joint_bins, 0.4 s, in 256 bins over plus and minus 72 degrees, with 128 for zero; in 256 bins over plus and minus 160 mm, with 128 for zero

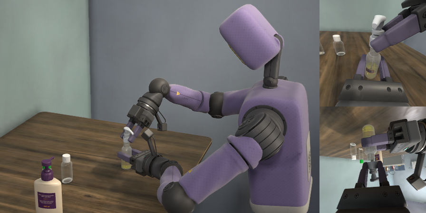R joints 68 31 -48 94 -103 69 163, 468 -16 135, 30 66 -68, -91 42 0, 22. L joints 56 29 -84 102 134 52 99, 474 -14 81, 93 -37 0, -37 -93 0, 29. Torso joints 245. Camera -72 1326 781, 29 -89 -35, -95 -32 2

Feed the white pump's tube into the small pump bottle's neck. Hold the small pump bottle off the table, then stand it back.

127 129 129 128 128 126 126 65 128 128 128 128 128 128 128 90 128
